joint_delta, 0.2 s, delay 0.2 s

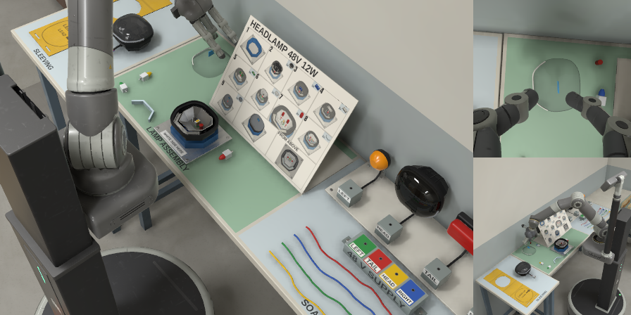R joints -52 33 -23 98 -11 42 116, 617 306 131, 33 -4 -94, -5 -100 2, 36, tips 0 -31 176, 30 125 157, 0 29 178, -30 124 157. Torso joints 733. Camera -305 -864 1322, 43 47 -77, 75 -66 1

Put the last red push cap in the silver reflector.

R439672352315504705808501t500500500i500499500m500500500r500500500
